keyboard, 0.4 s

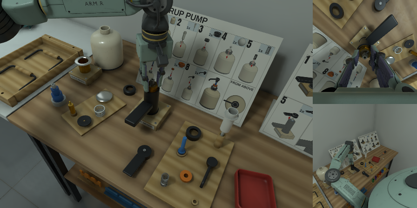R 10 436 497, 0 100 1, -96 0 -27, 29. Camera 589, 4 73 68, 100 -5 0

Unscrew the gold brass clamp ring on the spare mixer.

> q40 x29
